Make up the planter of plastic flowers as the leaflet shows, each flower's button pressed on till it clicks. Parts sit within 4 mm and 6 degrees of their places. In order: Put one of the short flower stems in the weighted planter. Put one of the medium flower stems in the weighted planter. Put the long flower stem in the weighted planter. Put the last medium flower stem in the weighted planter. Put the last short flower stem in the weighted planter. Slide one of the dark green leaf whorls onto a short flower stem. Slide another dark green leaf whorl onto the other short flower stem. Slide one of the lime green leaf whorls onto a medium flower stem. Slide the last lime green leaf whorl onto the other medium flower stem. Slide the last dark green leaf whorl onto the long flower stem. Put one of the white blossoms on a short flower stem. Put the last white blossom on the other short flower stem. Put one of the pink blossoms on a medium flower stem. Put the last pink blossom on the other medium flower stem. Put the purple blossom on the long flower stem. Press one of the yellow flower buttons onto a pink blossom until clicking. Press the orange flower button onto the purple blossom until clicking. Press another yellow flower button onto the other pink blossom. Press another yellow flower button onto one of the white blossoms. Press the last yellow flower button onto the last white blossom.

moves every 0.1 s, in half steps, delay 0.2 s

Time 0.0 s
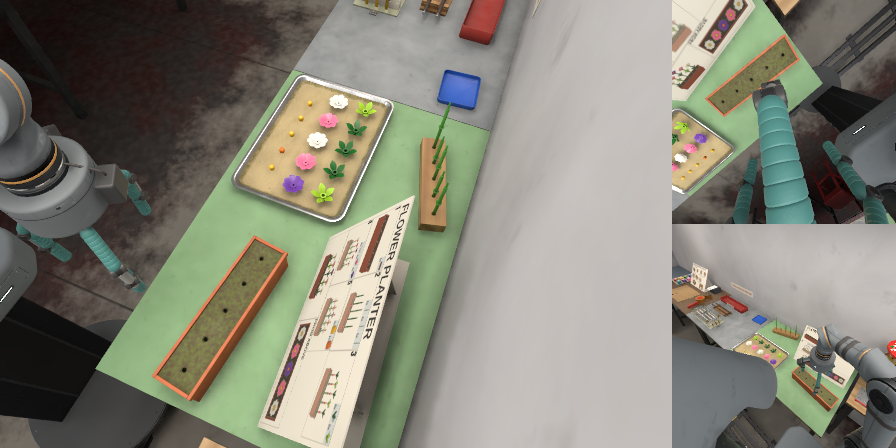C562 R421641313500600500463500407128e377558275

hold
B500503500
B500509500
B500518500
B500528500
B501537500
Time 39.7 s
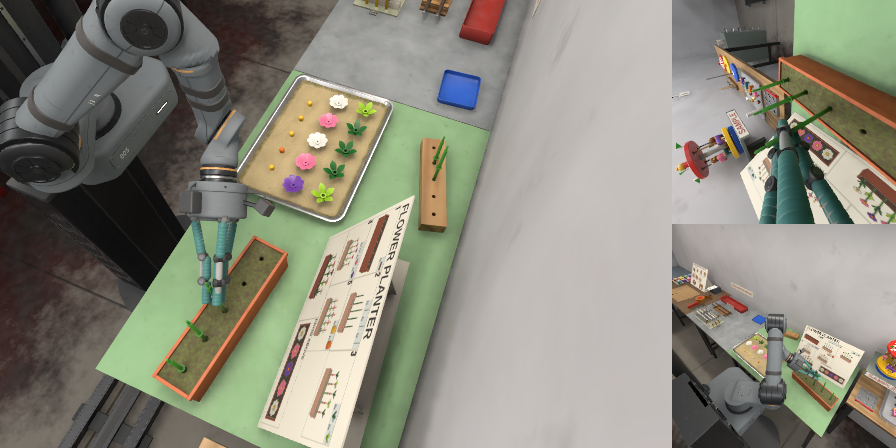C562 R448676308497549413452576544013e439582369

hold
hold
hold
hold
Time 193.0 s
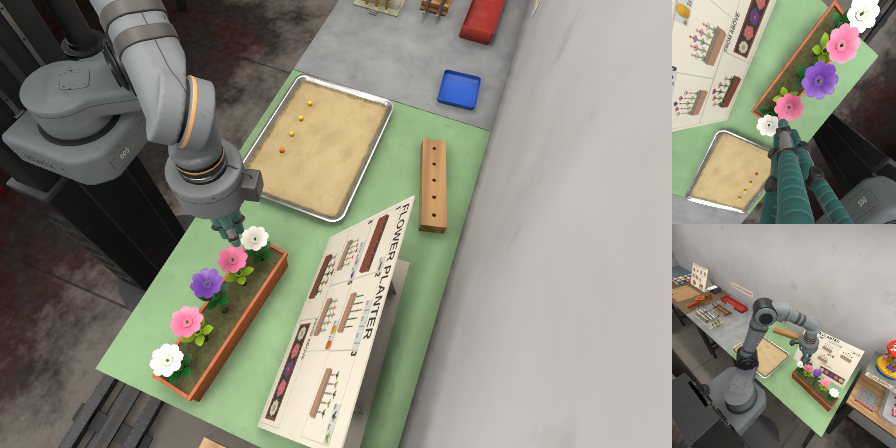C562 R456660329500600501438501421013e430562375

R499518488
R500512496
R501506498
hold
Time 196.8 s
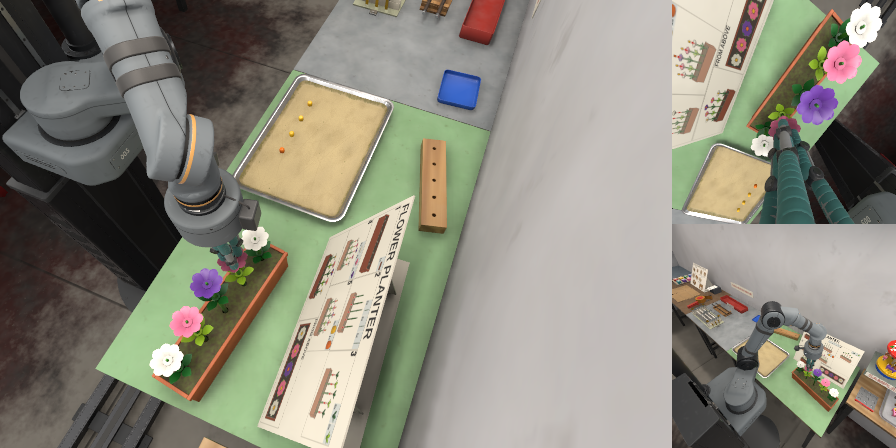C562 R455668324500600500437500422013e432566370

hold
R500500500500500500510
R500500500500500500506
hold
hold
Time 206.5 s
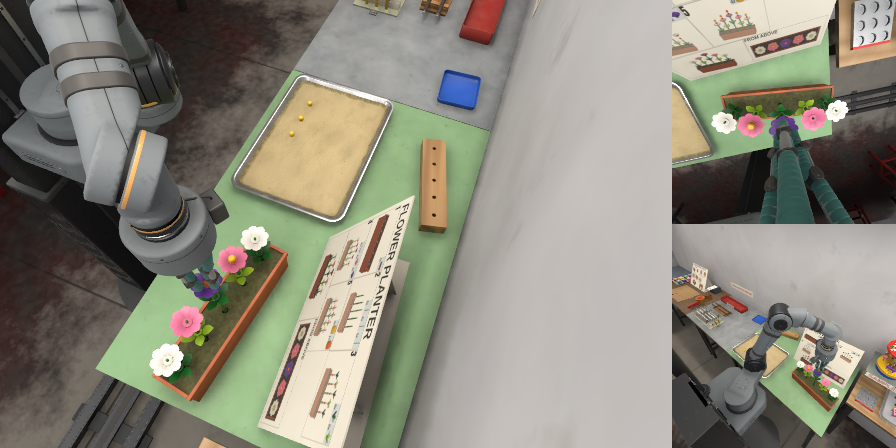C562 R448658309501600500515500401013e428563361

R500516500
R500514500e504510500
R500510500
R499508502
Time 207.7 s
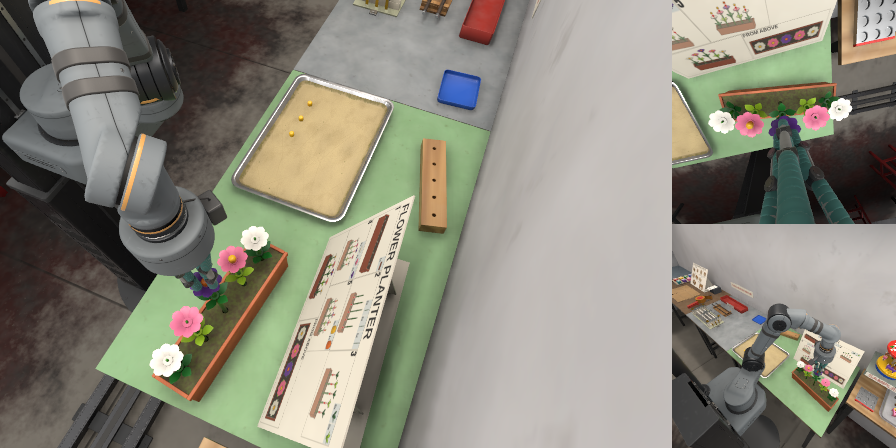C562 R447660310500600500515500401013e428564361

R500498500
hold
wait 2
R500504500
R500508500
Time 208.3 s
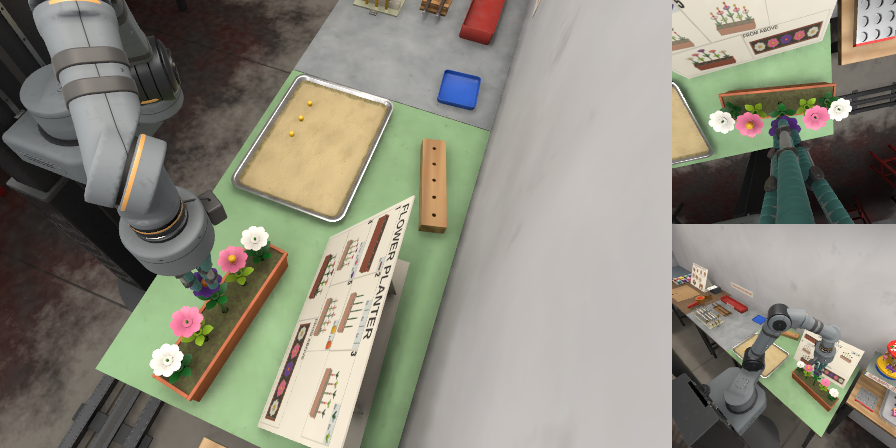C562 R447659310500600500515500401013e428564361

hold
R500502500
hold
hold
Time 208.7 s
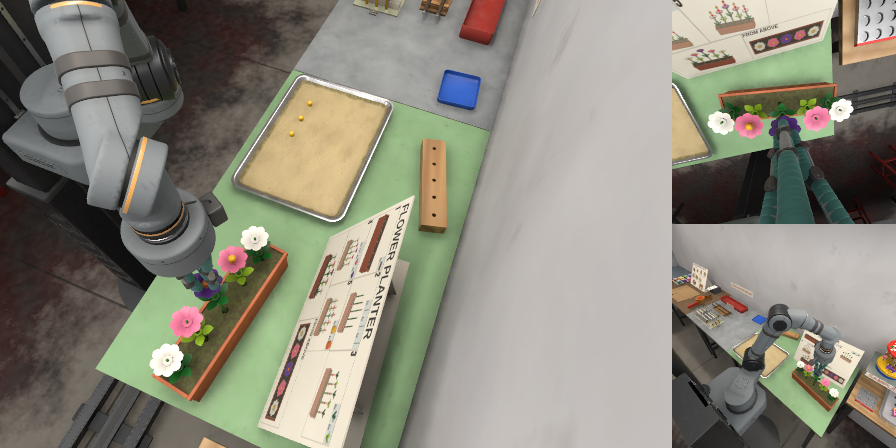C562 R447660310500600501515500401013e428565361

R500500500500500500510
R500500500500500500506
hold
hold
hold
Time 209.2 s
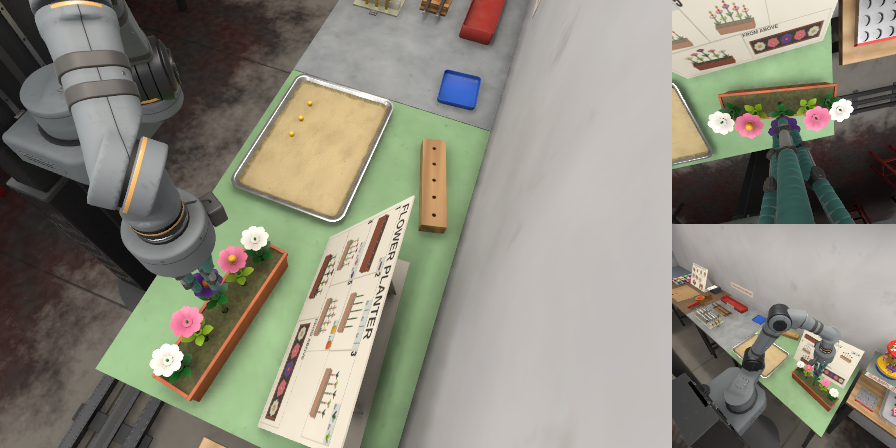C562 R447660310500600501515500401019e428565361

hold
R501488503
R503474513
R507474535
R512482560500498500507
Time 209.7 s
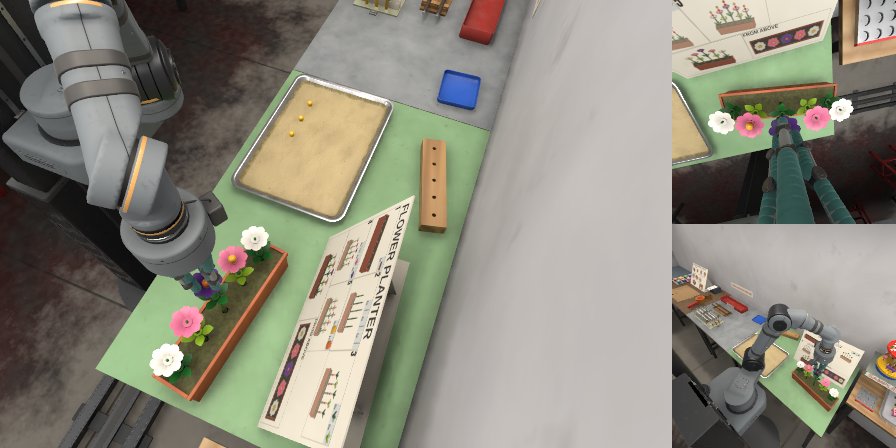C562 R447659310500600501515500401019e428564362

R515498575
R519512582
R520526589502498501500
R521536596
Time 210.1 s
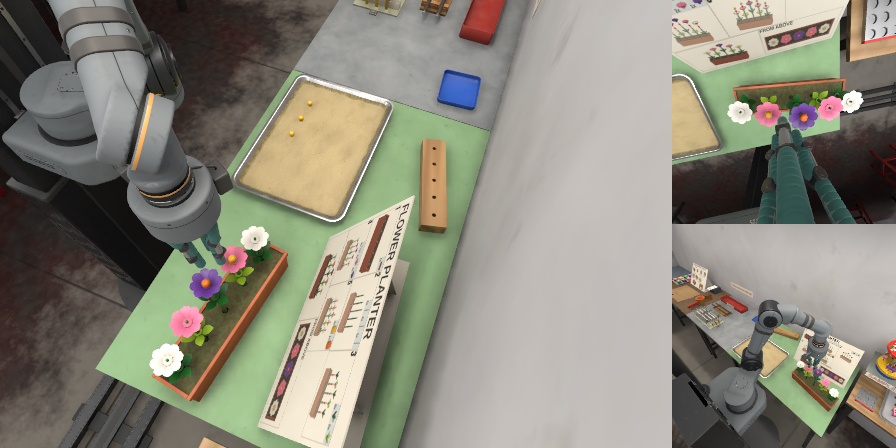C562 R450656324501600500516500401026e427561375

R521542600500498500500
R520544602500496500500
R522544603
R522542601502498501500
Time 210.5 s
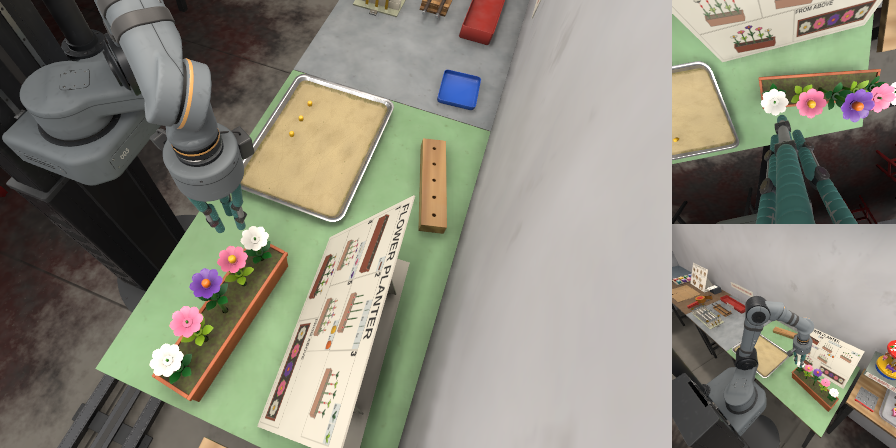C562 R455665344500600500518500402026e427560388

R522542601502498501500
R522544603500496500500
R520544602
R521542600501498498500
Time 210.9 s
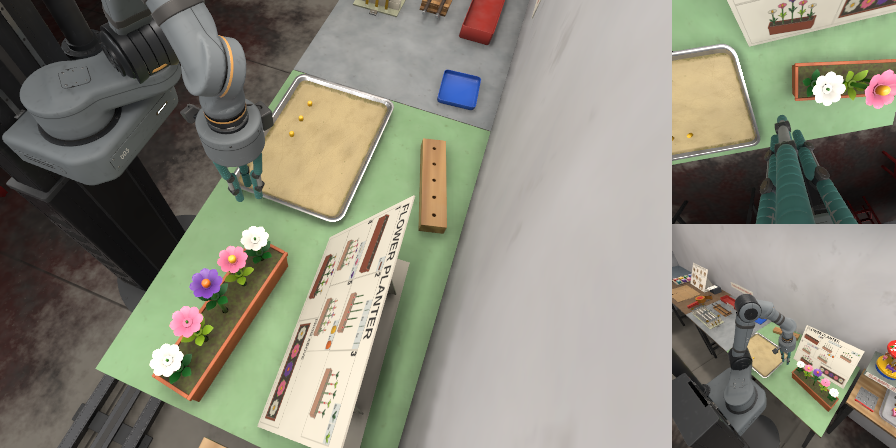C562 R459673364500600500519500402026e428560395

R522542601503498499500
R522544603503496499500e525520544
R522544601e525524548
R522542603501498498500
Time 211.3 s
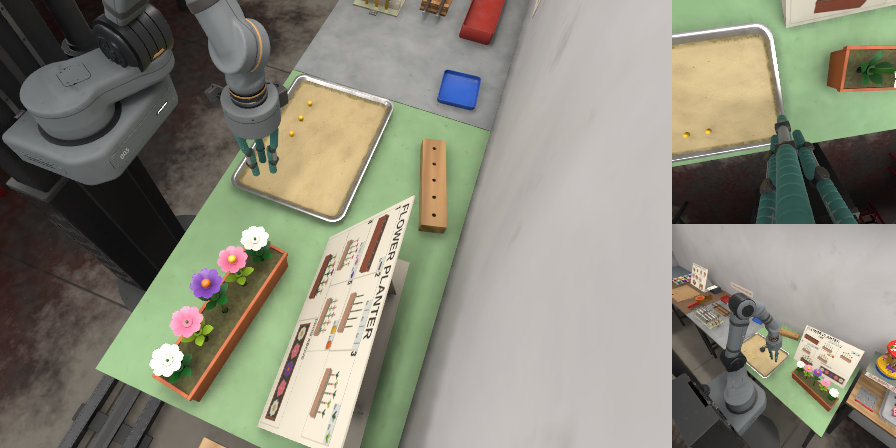C562 R464683386499600500521500402026e432562404

R522542601501498498500
R523542599501498498500
R522544601501498498500
R522544599501496498500
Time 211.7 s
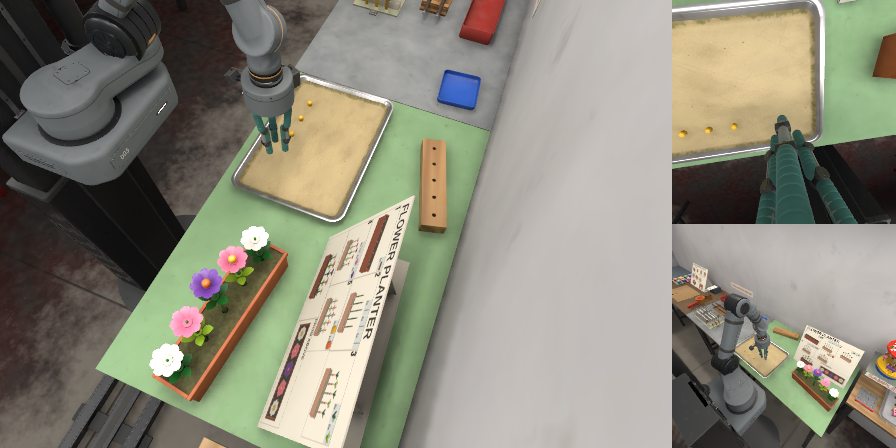C562 R468692408499600500523500403026e439568415

R518542583
R515538564503498499500
R510530539
R505522516
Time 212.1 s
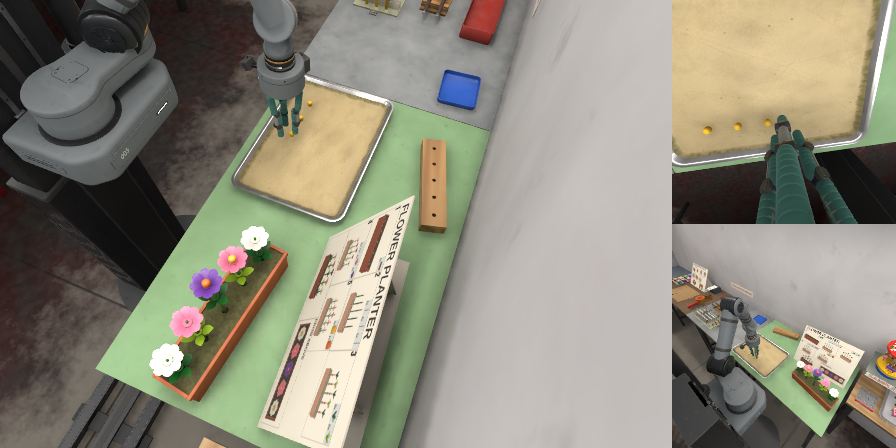C562 R473703431499600499525499403026e447578431

R504512505
hold
R500500500
hold
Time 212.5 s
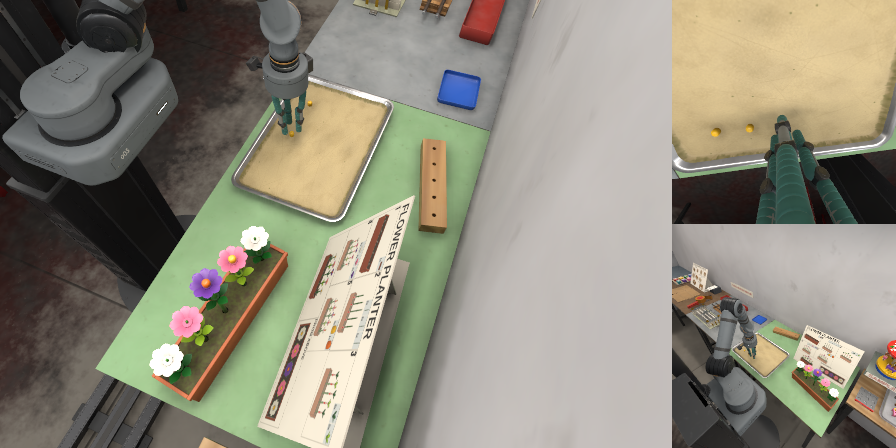C562 R474707434499600500525500403026e449580432

R500500500
hold
hold
R500512500
R497524501
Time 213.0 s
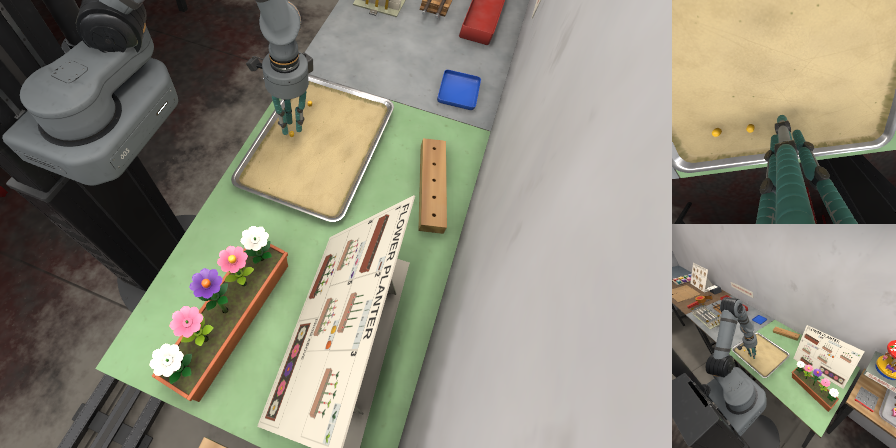C562 R474707434500600500525500403026e449580432

R499526502
R500522500
R500512500
hold
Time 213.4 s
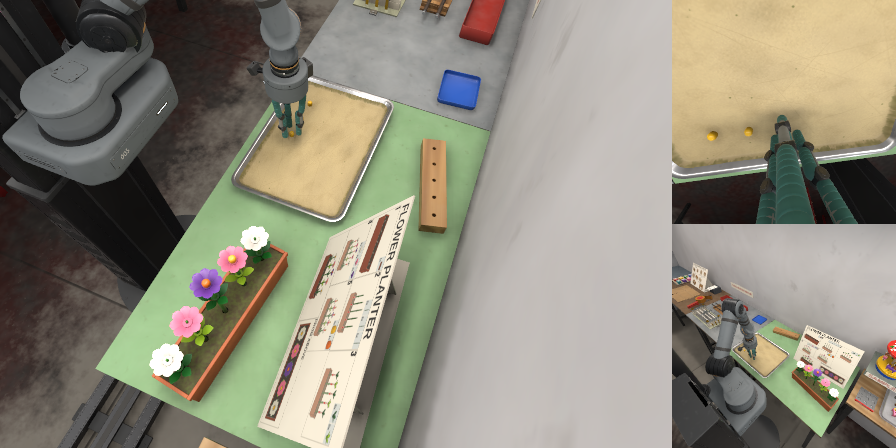C562 R474712435500600500525500403026e452584433

hold
R500500500500500500482
hold
hold
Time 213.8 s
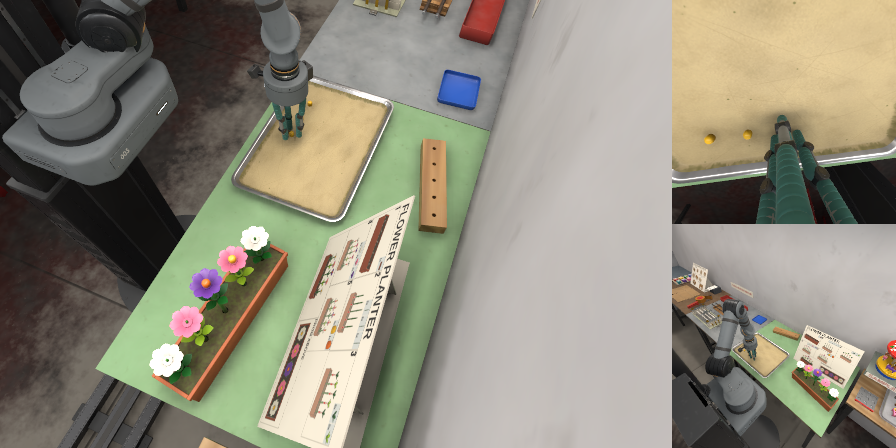C562 R473713435500600500525500403026e452584433

hold
hold
hold
hold
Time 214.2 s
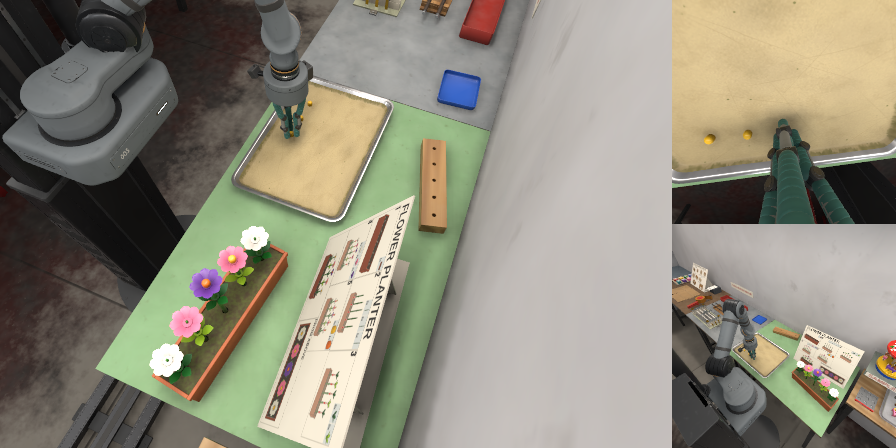C562 R473713435500600500525500403014e452584433

hold
R500484496
R497468487
R490454461500500500500
R486446435
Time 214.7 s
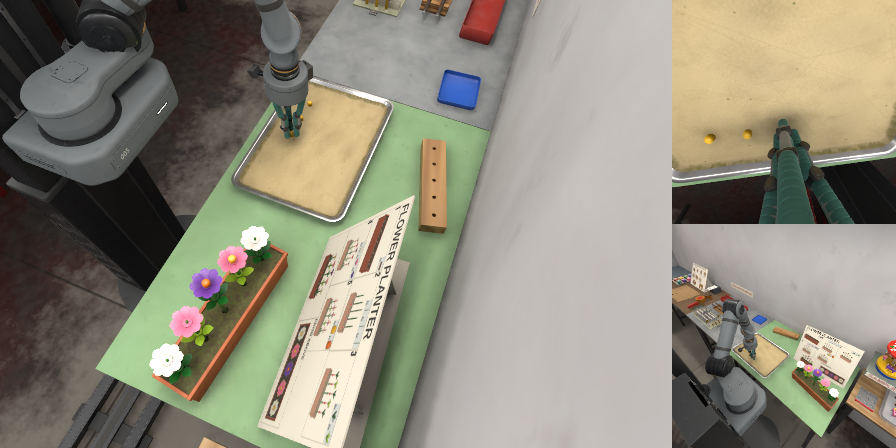C562 R474711434500600500525500403013e450581431

R481448414e462456442
R479452404
R478454401
R478456399
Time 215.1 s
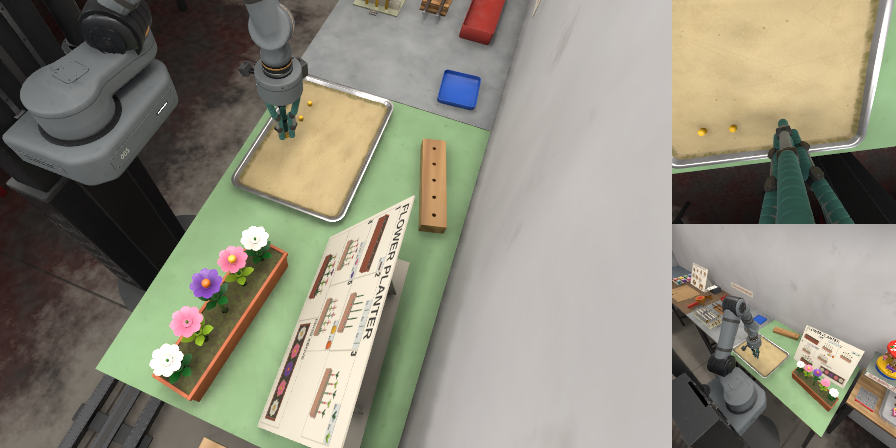C562 R470700419501600501525501403013e442572420

R478456399
R478456399
R478456399
R478456399
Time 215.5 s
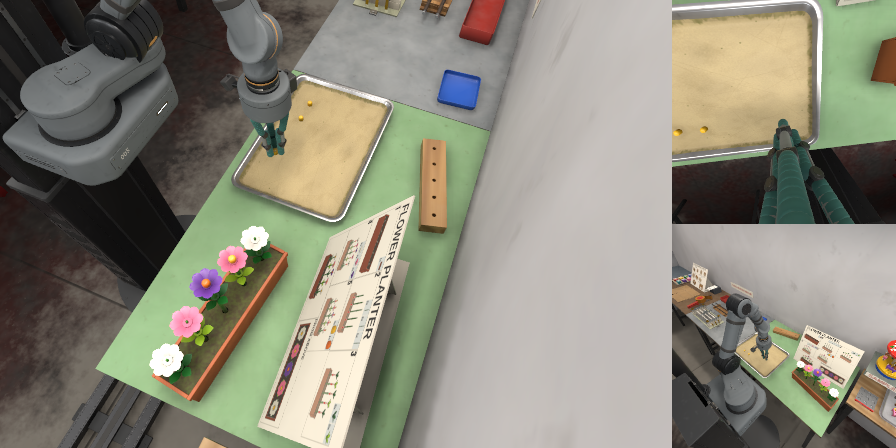C562 R466689398501600501525501403013e435565407

R478456399
R478456399
R478456399
R478454399
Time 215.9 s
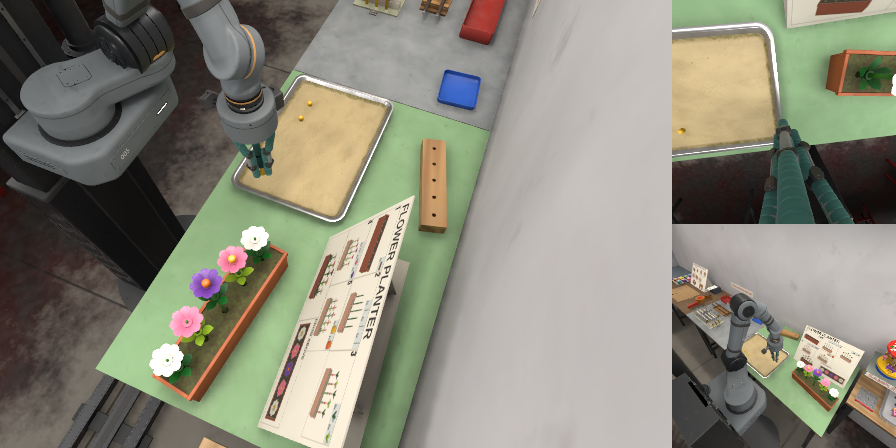C562 R461681379501600501526501403013e430561400

R478456399
R478456397
R478456397
R479454400
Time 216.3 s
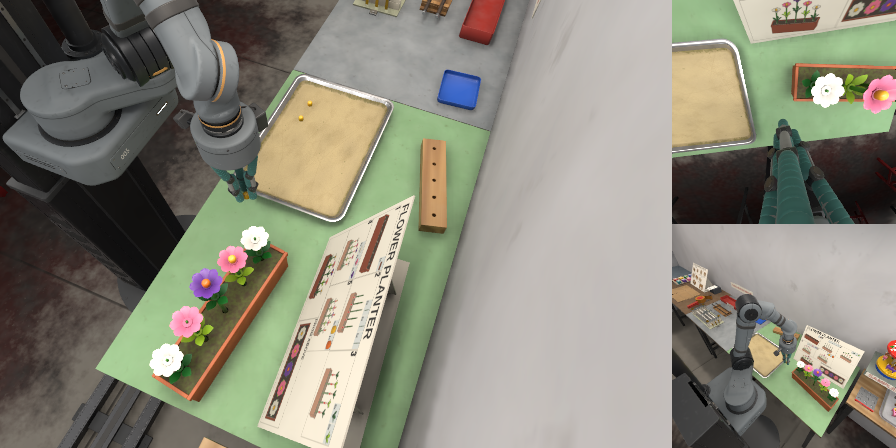C562 R456671357501600501525501403013e427560392

R479454400
R478458401
R481464410
R485470420e505512451
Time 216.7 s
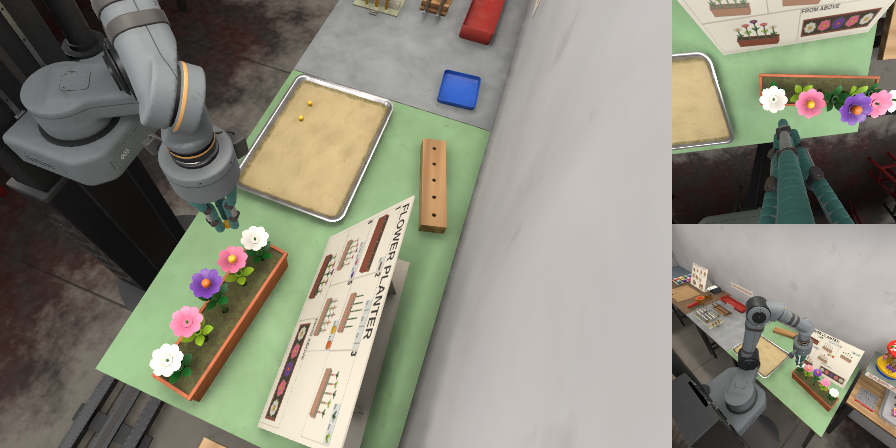C562 R452661336500600501525501403013e426560381

R484482418
R482492412
R479502400
R479512400
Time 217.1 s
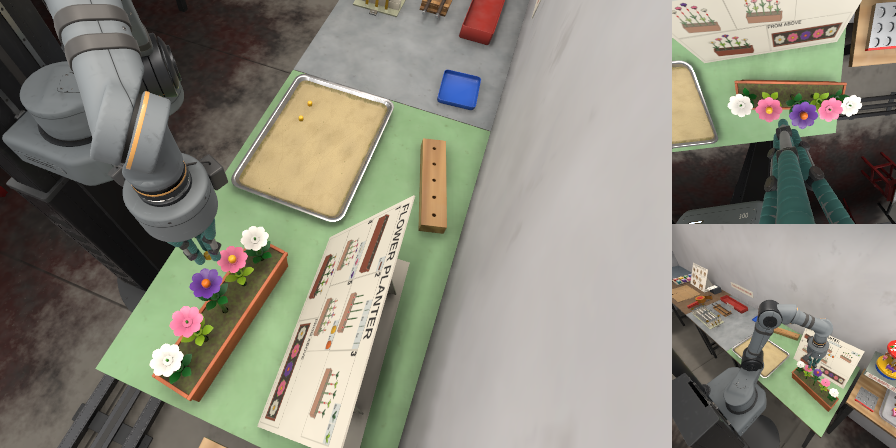C562 R447654315500600501525501403013e427563364

R484528422
R490540450
R495536475
R500524491
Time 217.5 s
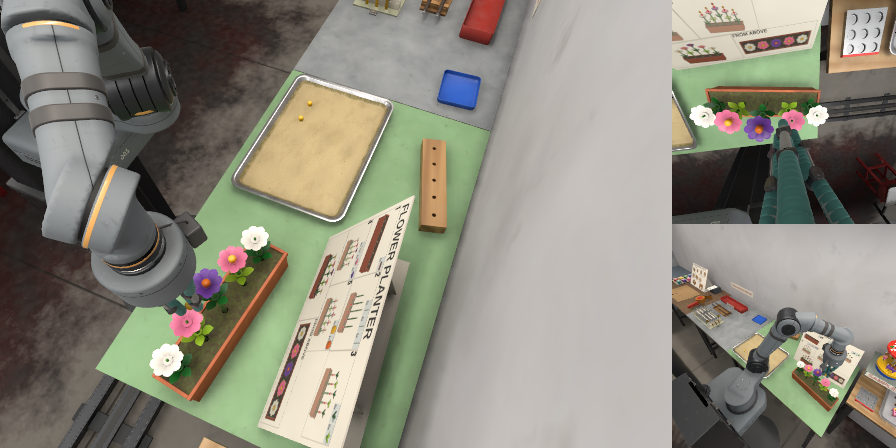C562 R443657297500600502525502403013e427567351

R500514500
R500506500
hold
hold
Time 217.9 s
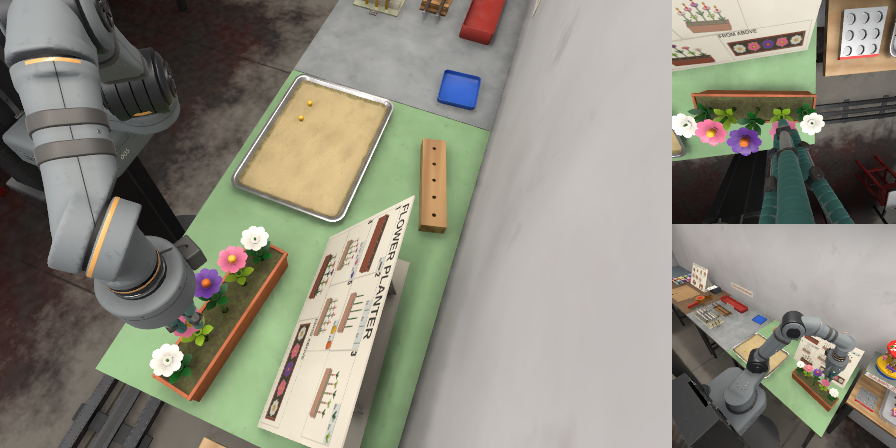C562 R443663294500600501525501403013e427569347

hold
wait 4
R493504505
R487508509
R484512510
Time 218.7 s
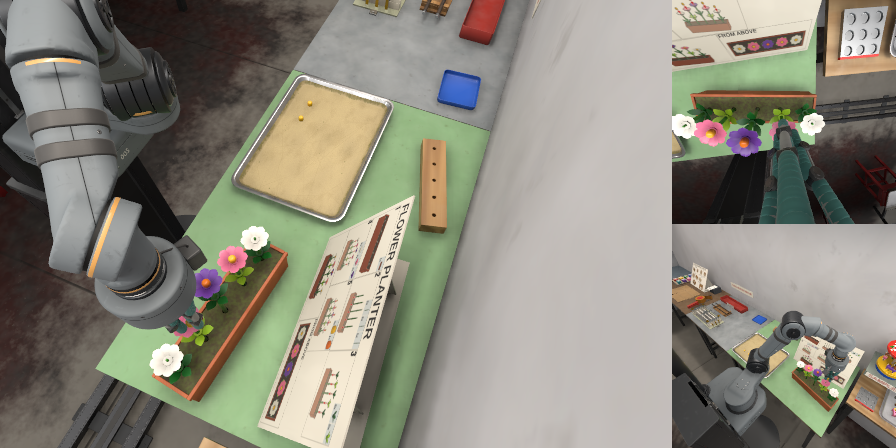C562 R442663294500600501525501403013e427569347

R487514507
R494516504
R500516500
R500514500
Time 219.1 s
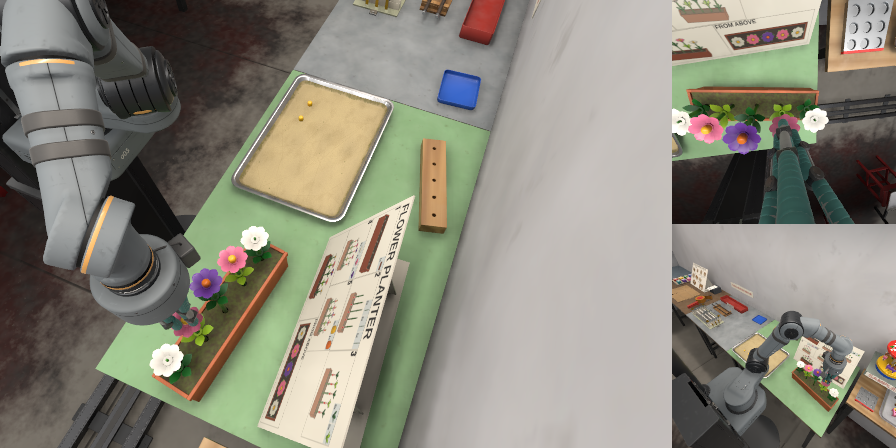C562 R440666296500600501525501403013e426569348

R500512500
hold
hold
R500500500
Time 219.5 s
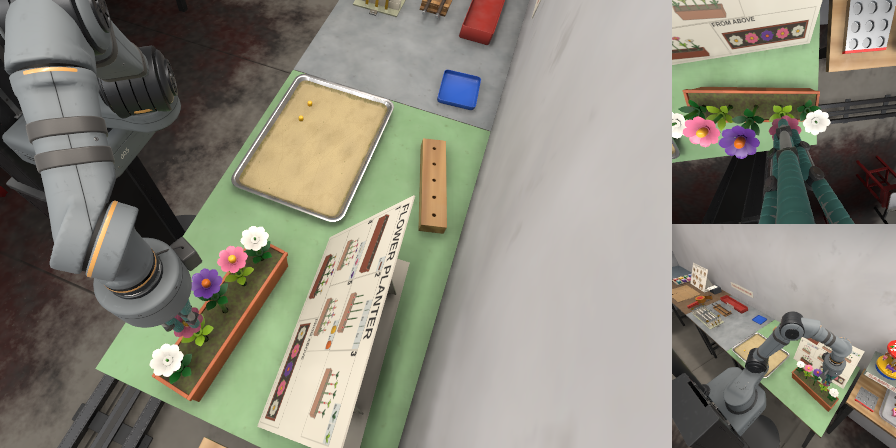C562 R440668296500600500525500403013e427569347

R500492500
R500490500
hold
R500498500
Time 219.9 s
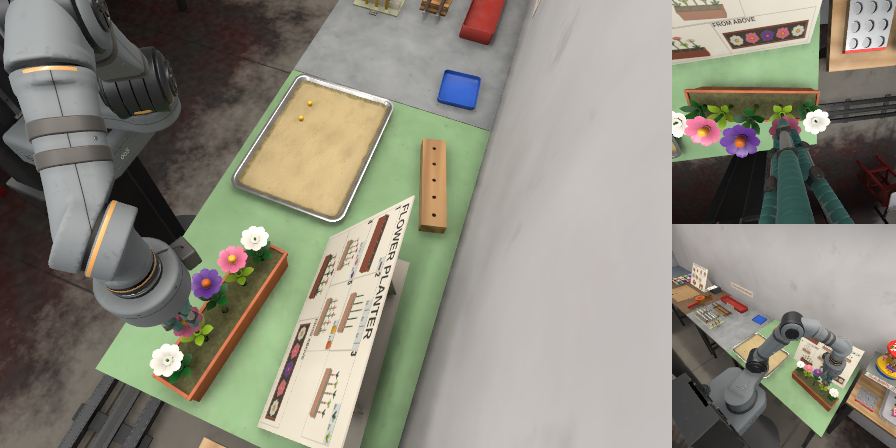C562 R440667296500600501525501403013e426569348

hold
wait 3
R500504500
R500506500
R500506500
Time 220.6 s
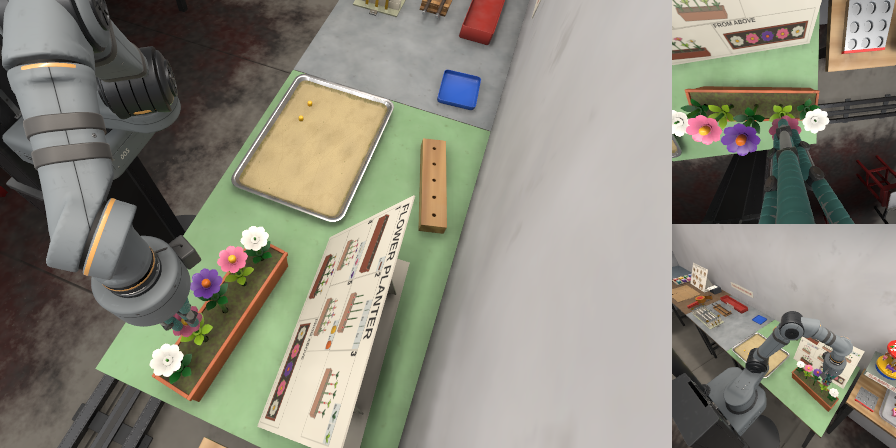C562 R440667296500600501525501403013e426569348

hold
hold
hold
R500500500500500500510
R500500500500500500505
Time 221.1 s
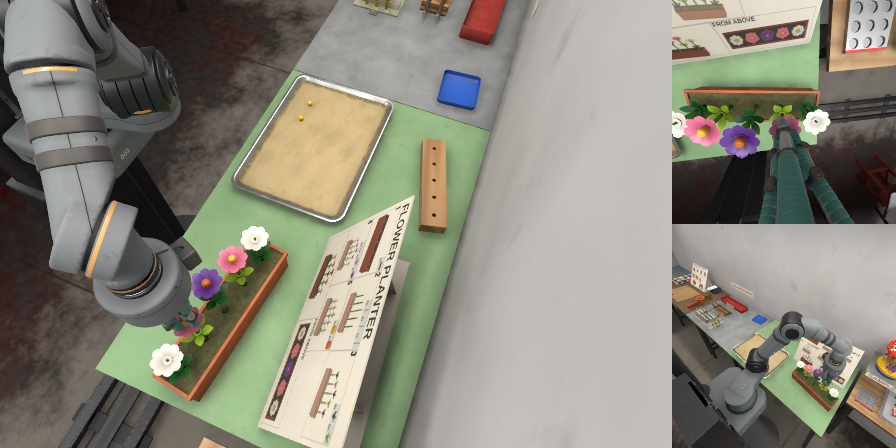C562 R440668296500600501525501403013e426569347

hold
hold
hold
hold
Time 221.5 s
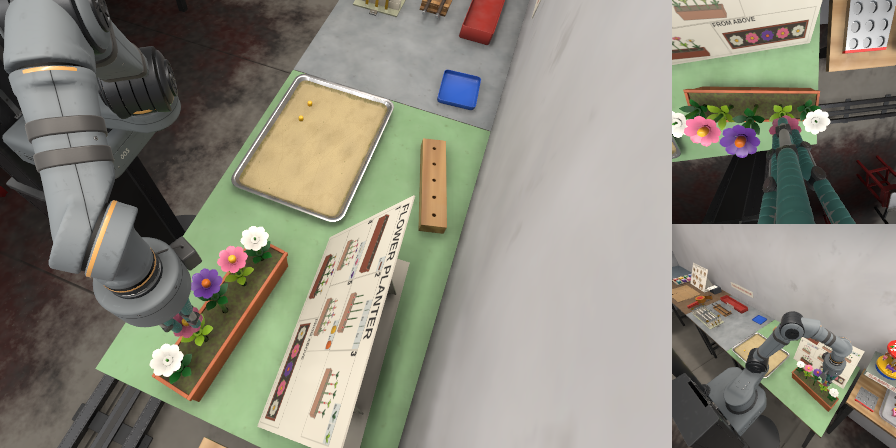C562 R440668296500600501525501403018e426569348

R502486501
R502468505
R505452521500498500500
R510446541500496500507
R518458570500494500500
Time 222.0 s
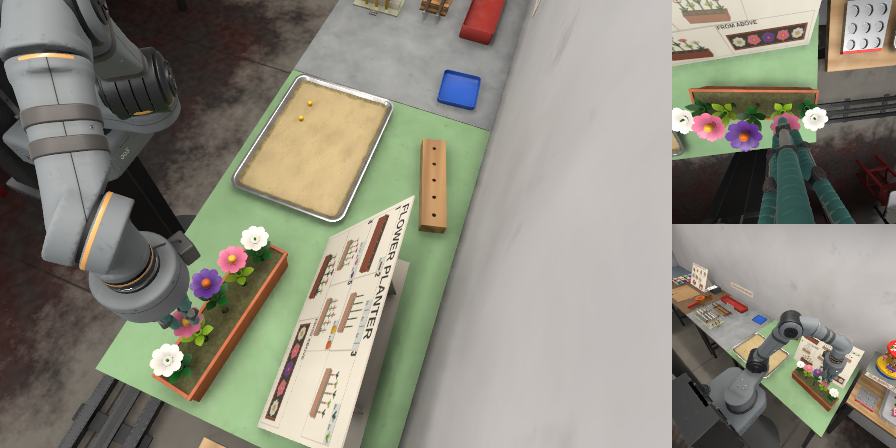C562 R440663297500600501525500403018e426568349

R524478593500494500500
R525494600502494501500
R523502595502494501500
R523512583502494501500
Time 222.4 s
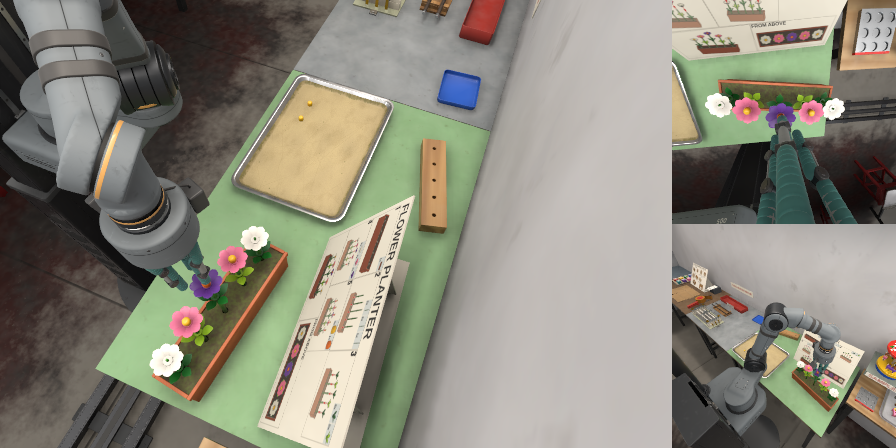C562 R445655316501600500530499405025e425561368

R521520578
R522530585502496501500
R525536596502492501500
R527536601500492500500
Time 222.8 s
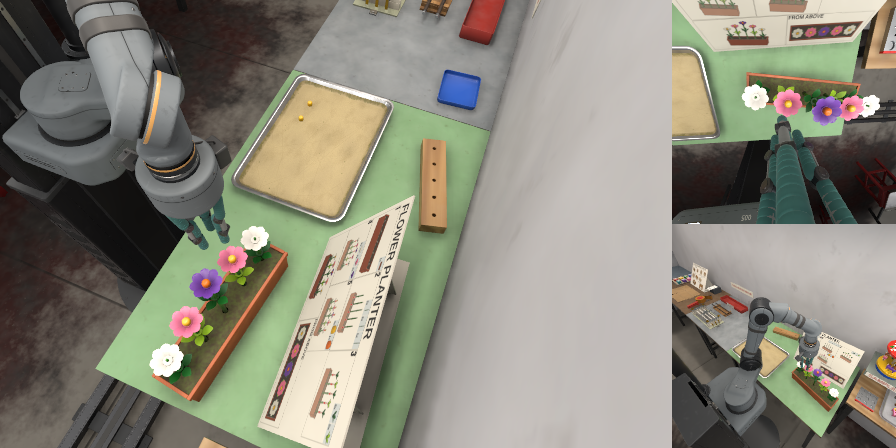C562 R450660334500600500534500406025e425559381

R527538601500494500500
R527538601502494501500
R527538601502494501500
R525538600501492498500e507506548
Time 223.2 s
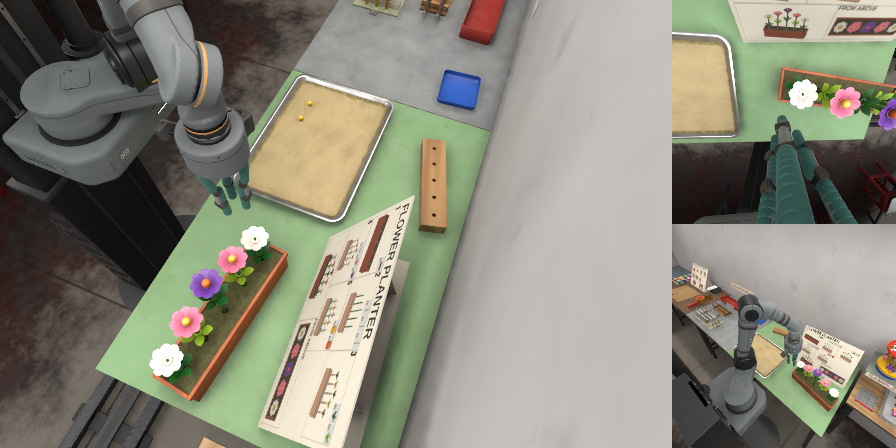C562 R455668356500600500539500408025e426559393

R524538602501492498500
R526536603501494498500
R528538600500494500500
R528538600500494500500
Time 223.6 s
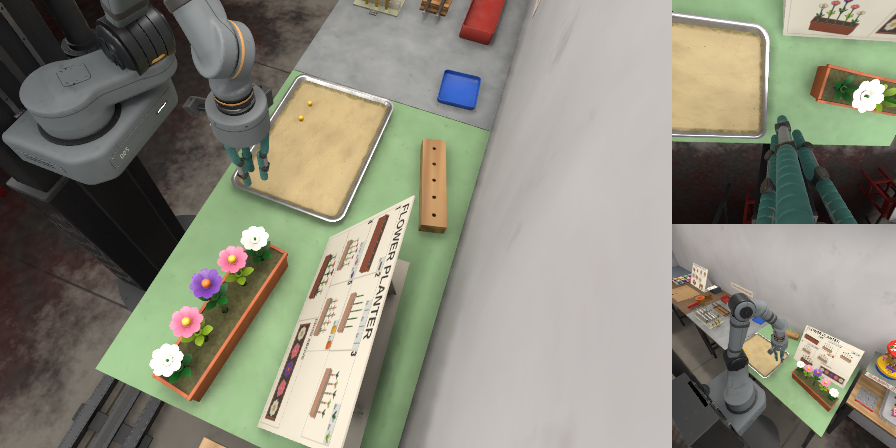C562 R460676376500600500543500410025e427560400

R526538603503492499500
R524538602503492499500
R525538600501494498500
R528538600501494498500
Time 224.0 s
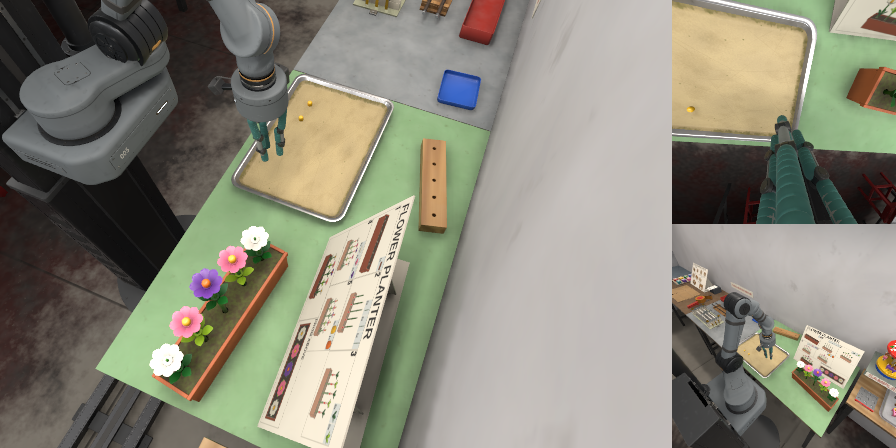C562 R467685401499600500548500412025e434564412

R529538602501492498500
R529538602504492497500
R527538601504494497500
R526538599501494498500
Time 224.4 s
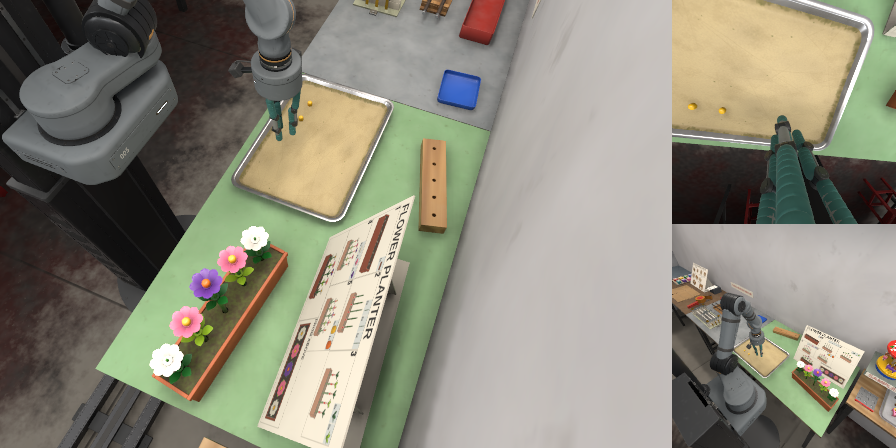C562 R473694423499600500552500415025e442570424

R527538597501494498500e519542564
R524536584503494499500
R518534565503494499500
R512528538
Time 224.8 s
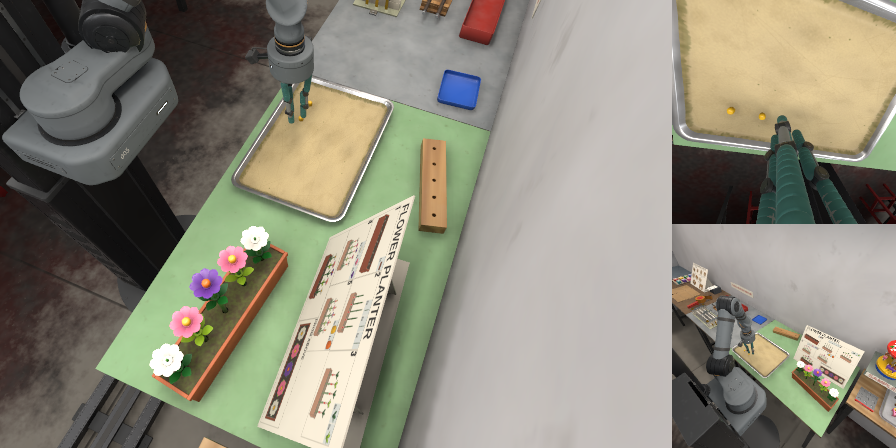C562 R477701441499600499555500417025e446577435

R508520515
R503512504
R502504501
hold
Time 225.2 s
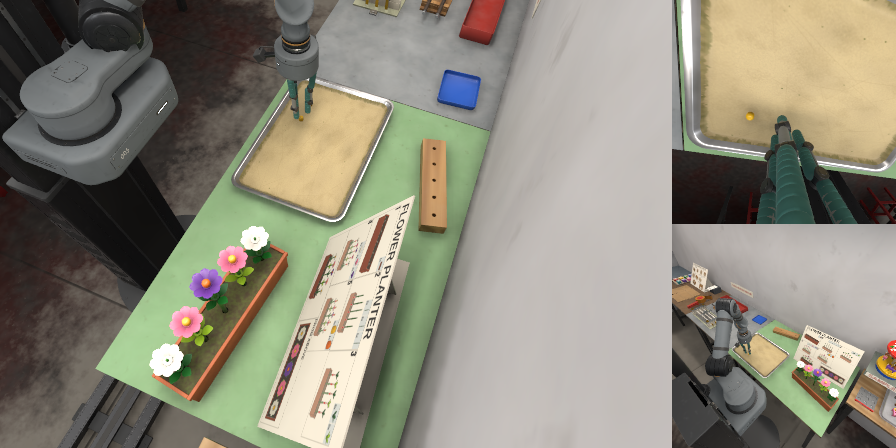C562 R479707448499600500557500418025e450583441

hold
hold
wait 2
R500514500
R501524498
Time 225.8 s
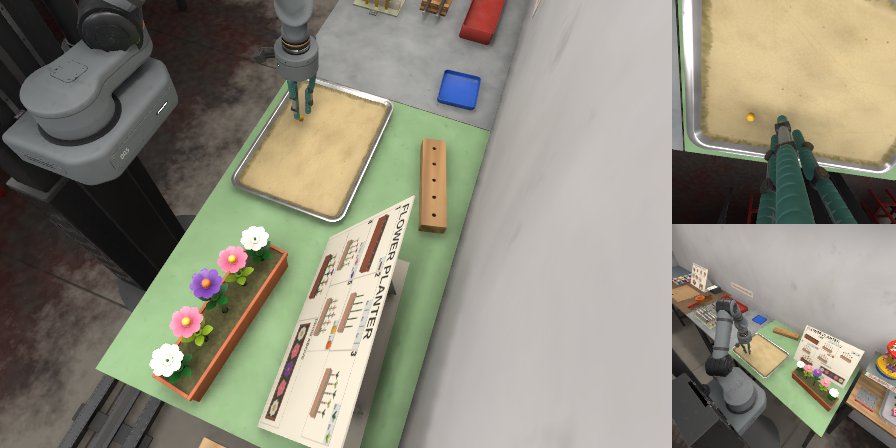C562 R479707448500600500557500418025e450583441

R503526499
R502520501
R499512502
hold
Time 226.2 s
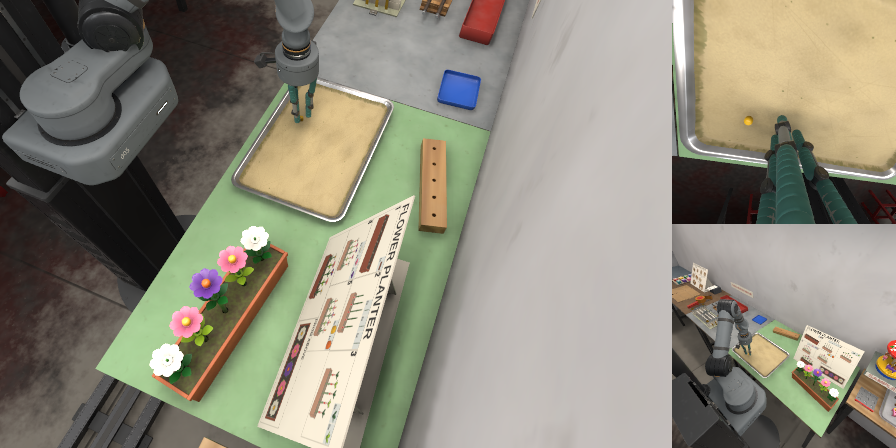C562 R479712448499600500557501418025e452587442

hold
R501500498500500500483
hold
R500500500
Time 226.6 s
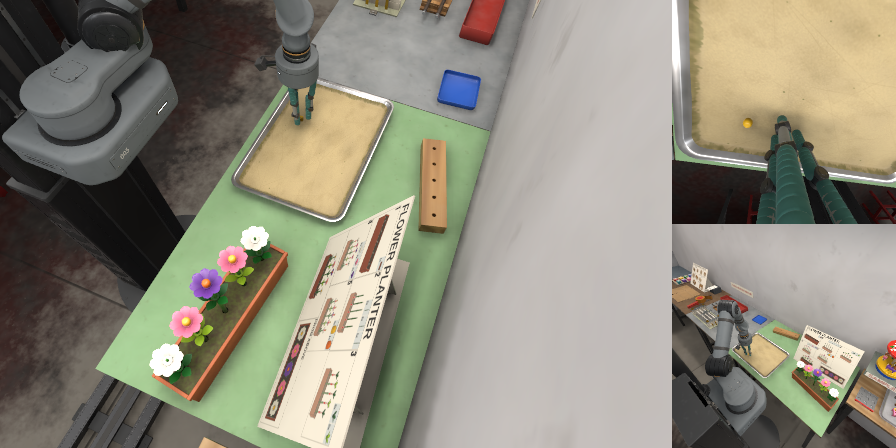C562 R479713448500600500557500418025e452587442

hold
hold
hold
hold
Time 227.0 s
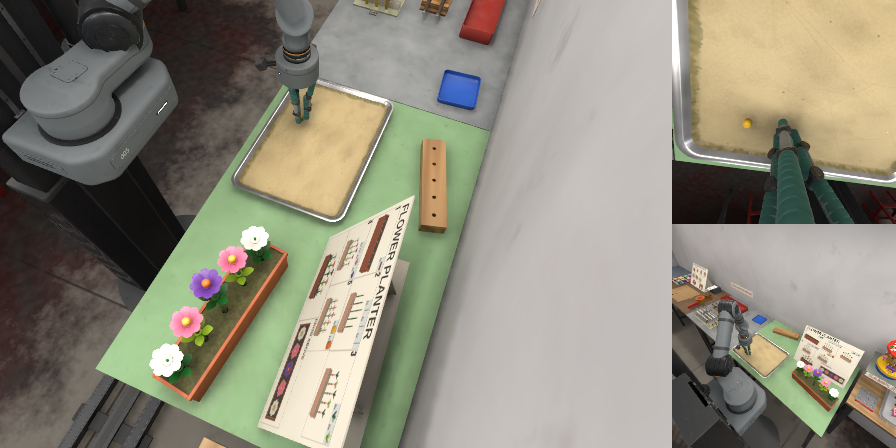C562 R479713448500600500557500418014e452587442

hold
R500486496
R498470486500498500500
R494456459500492500500
R492450433500486500500
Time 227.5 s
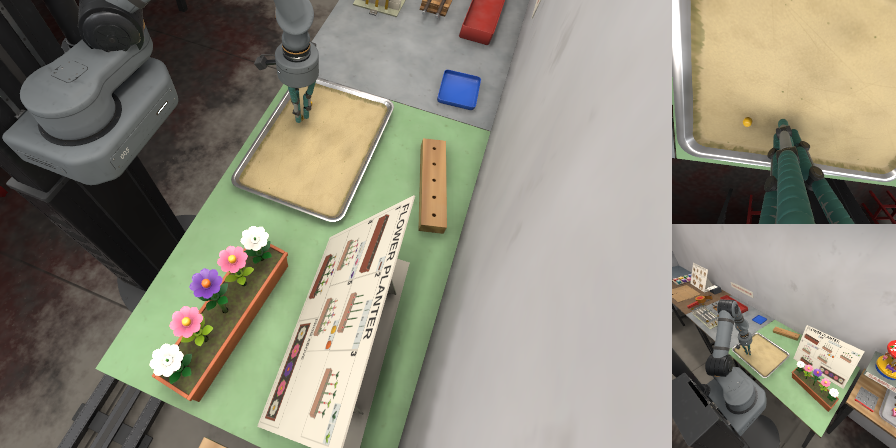C562 R479710447500600500558500418013e451584440

R489454411500484500500
R488460400499482502500
R488462395499482502500
R488464395499482502500
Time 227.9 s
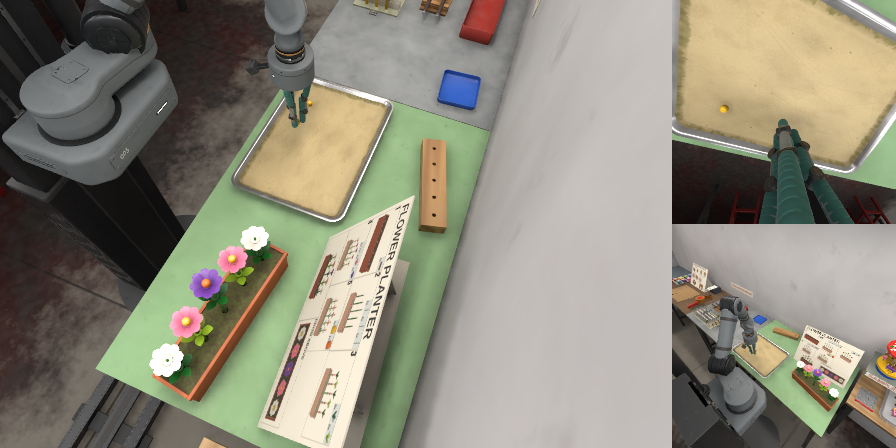C562 R477700429501600501567500426013e447574427

R486464396497482501500e477474439
R486464396497480501500e475478443
R487464397497480501500
R488464395498482504500
